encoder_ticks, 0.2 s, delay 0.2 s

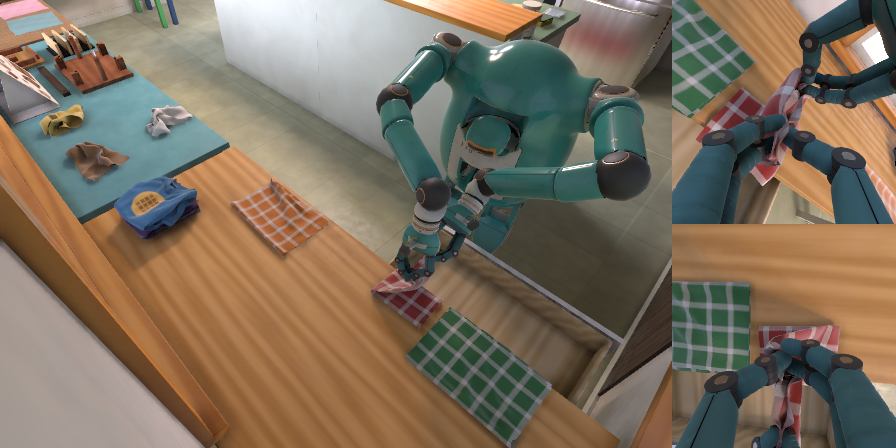R joints 98 17 -84 56 -92 70 -30, 580 58 936, 24 8 -97, 1 -100 -8, 0, tips 0 -1 141, 12 5 145, -12 8 145. L joints 100 41 -111 124 -158 75 75, 489 60 931, 80 -10 -59, 31 -78 55, 0, tips 0 4 142, 12 -7 144, -12 -6 145. Torso joints 489. Base. Camera 1135 284 1761, -51 -43 -74, -65 76 0
3160,2243,1088,2686,998,2847,1707,0,0,-1,141,12,5,145,-12,8,145,3187,2517,787,3454,252,2904,2899,0,0,4,142,12,-7,144,-12,-6,145,489,0,0,2048

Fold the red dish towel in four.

3173,2282,1087,2732,1003,2869,1555,0,0,16,129,12,-12,135,-12,-12,135,3217,2490,790,3454,271,2915,2854,0,0,-16,129,12,11,135,-12,13,135,489,0,0,2048
